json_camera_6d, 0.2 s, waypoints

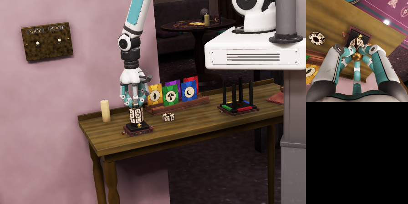R -73 5 1740, 8 95 30, -98 3 19, 24, tips 0 -20 146, 19 -5 145, 13 17 146, -11 16 145, -19 -6 146. Base. Camera 632, -9 -95 -29
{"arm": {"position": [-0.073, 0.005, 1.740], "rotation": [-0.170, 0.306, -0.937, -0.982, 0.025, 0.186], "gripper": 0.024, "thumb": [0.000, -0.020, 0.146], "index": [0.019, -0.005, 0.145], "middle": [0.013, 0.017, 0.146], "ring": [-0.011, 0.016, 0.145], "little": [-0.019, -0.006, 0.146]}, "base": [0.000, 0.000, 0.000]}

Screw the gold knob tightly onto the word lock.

{"arm": {"position": [-0.073, 0.004, 1.741], "rotation": [-0.853, 0.219, -0.473, -0.515, -0.216, 0.829], "gripper": 0.010, "thumb": [0.000, 0.000, 0.134], "index": [-0.007, 0.002, 0.128], "middle": [-0.005, -0.006, 0.127], "ring": [0.004, -0.005, 0.128], "little": [0.007, 0.002, 0.127]}, "base": [0.000, 0.000, 0.001]}
